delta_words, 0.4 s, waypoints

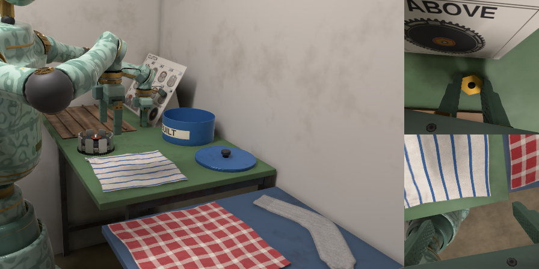R -235 350 1073, 0 100 0, 52 0 -86, 110. L -218 523 1645, 0 100 0, 38 0 -93, 26. Base. Camera 537, 2 32 95, 100 -7 0

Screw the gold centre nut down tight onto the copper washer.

R left 1 away 1 tipaway 1 L left 5 up 20 near 15 ccw 1 close 25 B500500500
